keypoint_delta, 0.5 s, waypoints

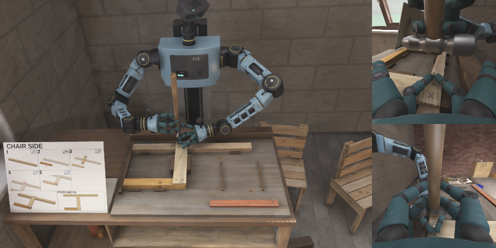R -96 894 1161, 100 0 -1, -1 -1 -100, 16, tips 20 -16 130, 19 17 130, -19 17 131, -19 -17 131. L -91 986 1161, -98 11 -16, -16 0 99, 112, tips 18 91 117, 19 -91 117, -19 -9 131, -19 9 131. Base. Camera 1083, -4 61 79, 100 6 0

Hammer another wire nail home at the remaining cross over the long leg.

R501507503499499484500500514t500523490i496463476m496461474r496538475 L500500500t500500500i500501500m500500500r500499500 B500500500
